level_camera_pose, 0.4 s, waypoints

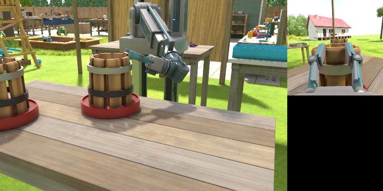R -51 161 984, -87 -39 -31, -34 0 94, 43. Base. Camera 372, 0 32 95, 100 0 0
R487540496413461469466500594043 B500500500

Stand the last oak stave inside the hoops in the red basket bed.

R487541496413462469466500594034
